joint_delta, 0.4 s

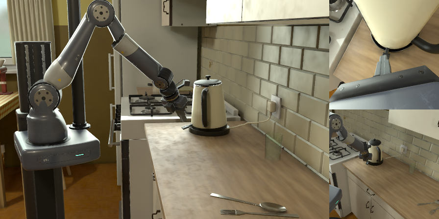R joints -74 40 91 46 26 108, 145 549 68, -18 54 -83, 95 31 0, 0. Torso joints 519. Camera 1430 -225 446, -86 46 -22, 47 88 0

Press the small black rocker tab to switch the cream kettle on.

R533400547453557532547
